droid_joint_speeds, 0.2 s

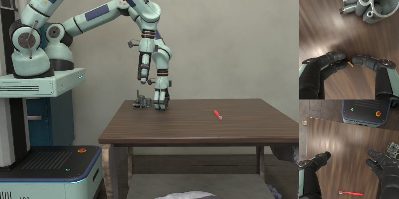R joints -25 40 -15 103 -27 61 -89, 537 -117 689, -14 -1 -99, -9 100 0, 107, tips 0 -66 176, 15 64 178, -15 64 178. L joints -7 62 2 91 -50 42 -76, 621 98 497, 0 0 -100, 30 95 0, 14, tips 0 19 158, 15 -17 160, -15 -17 160. Torso joints 277. Camera 648 -1617 863, -6 98 -18, 100 5 -2

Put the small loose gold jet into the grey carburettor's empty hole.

[0.00, -0.01, 0.00, 0.01, 0.00, 0.00, 0.00, 0.29, 0.000, 0.000, 0.000, 0.000, 0.000, 0.000, 0.000, 0.000, 0.000, 0.00, -0.03, 0.01, 0.01, 0.00, 0.02, -0.01, 0.90, 0.000, 0.005, -0.001, 0.000, 0.000, 0.000, 0.000, 0.000, 0.000, 0.000]
